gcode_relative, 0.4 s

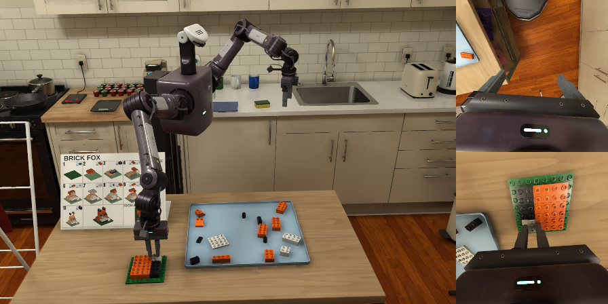R 203 -730 49, 0 -1 -100, -93 -36 0, 16. L 498 117 354, 0 0 -100, 0 100 0, 110. Base. Camera 813 -1708 993, -29 85 -44, 95 31 -2

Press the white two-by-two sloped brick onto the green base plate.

T1 G91 G1 X-0.2 Y0.1 Z3.0 A0.0 B0.0 C0.0 S0.5
